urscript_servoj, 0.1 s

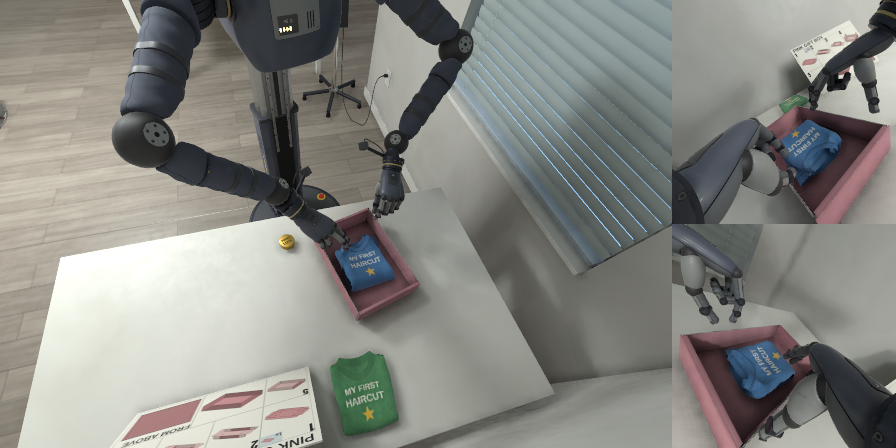R joints 71 36 -132 100 153 38 -51, 475 -102 893, 16 23 -96, 87 42 24, 96, tips 15 -12 123, 24 105 124, 6 104 125, -10 40 66, -22 39 60. L joints 51 42 -106 97 144 27 -60, 471 66 898, 18 -38 -91, -84 42 -34, 7, tips 15 -31 124, 15 -62 125, 6 -43 74, -10 -40 66, -21 -39 60. Torso joints 886. Base. Camera 840 -350 1677, -43 31 -85, 52 85 5
servoj([1.2413, 0.6289, -2.3122, 1.7446, 2.6617, 0.6684, -0.8960]) # right
rq_move(0) # right
set_thumb([0.015, -0.012, 0.123]) # right
set_index([0.024, 0.105, 0.124]) # right
set_middle([0.006, 0.104, 0.125]) # right
set_ring([-0.010, 0.040, 0.066]) # right
set_little([-0.022, 0.039, 0.060]) # right
servoj([0.8834, 0.7299, -1.8444, 1.6967, 2.5092, 0.4720, -1.0548]) # left
rq_move(236) # left
set_thumb([0.015, -0.031, 0.124]) # left
set_index([0.015, -0.062, 0.125]) # left
set_middle([0.006, -0.043, 0.074]) # left
set_ring([-0.010, -0.040, 0.066]) # left
set_little([-0.021, -0.039, 0.060]) # left
set_torso([0.886])
set_base([0.000, 0.000, 0.0000])

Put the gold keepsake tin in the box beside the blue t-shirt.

servoj([1.2394, 0.6359, -2.3135, 1.7518, 2.6557, 0.6716, -0.8963]) # right
rq_move(5) # right
set_thumb([0.015, -0.004, 0.124]) # right
set_index([0.024, 0.098, 0.125]) # right
set_middle([0.006, 0.099, 0.125]) # right
set_little([-0.021, 0.039, 0.060]) # right
servoj([0.8850, 0.7337, -1.8456, 1.7019, 2.5102, 0.4733, -1.0563]) # left
set_index([0.015, -0.063, 0.125]) # left
set_little([-0.021, -0.039, 0.059]) # left
set_base([0.000, 0.000, -0.0005])
